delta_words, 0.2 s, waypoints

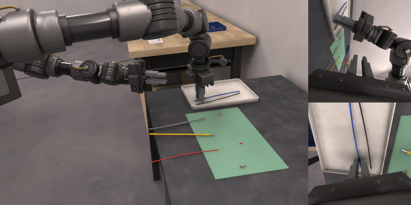R 136 474 935, 2 99 15, 37 13 -92, 9. L 1 370 889, 92 0 -38, 0 -100 0, 14. Camera 494, -4 46 89, 100 8 0

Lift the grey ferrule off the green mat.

R right 0 open 1 L right 0 tipaway 0
